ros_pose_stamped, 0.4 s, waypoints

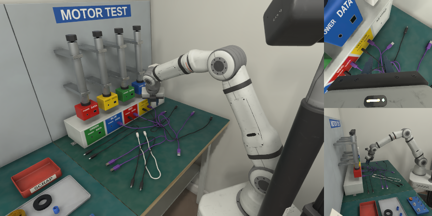R 660 242 107, 46 -13 -88, -28 -96 0, 30. Base. Camera -269 484 616, 83 -26 -49, -30 -95 0
pose: {position: {x: 0.6598, y: 0.2419, z: 0.1067}, orientation: {x: 0.960, y: -0.136, z: 0.242, w: 0.033}}
gripper: {position: 0.0297}
base: {forward: 0.0000, left: 0.0000, turn_left: 0.000}

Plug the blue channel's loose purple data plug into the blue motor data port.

pose: {position: {x: 0.6801, y: 0.1975, z: 0.0896}, orientation: {x: 0.901, y: -0.367, z: 0.215, w: 0.086}}
base: {forward: 0.0002, left: 0.0000, turn_left: 0.000}
